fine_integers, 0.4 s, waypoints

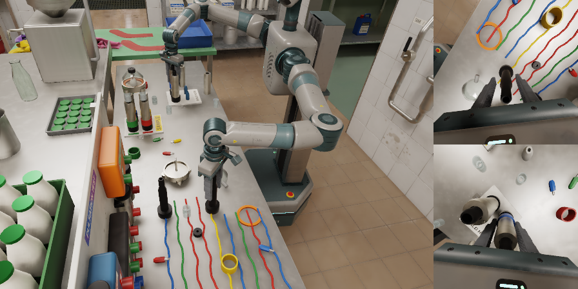R 615 -170 97, 0 0 -100, 75 -66 0, 52. L 455 670 104, 0 0 -100, 55 84 0, 56. Base. Camera 531 1359 888, -9 -77 -64, -100 9 4
61543,-16996,9655,-28631,-12899,55,5183,45517,67018,10449,-9009,-30051,44,5581,0,0,0

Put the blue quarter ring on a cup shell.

61560,-17004,8160,-28630,-12904,22,4655,45512,67020,10163,-9019,-30073,37,5581,0,-2,3
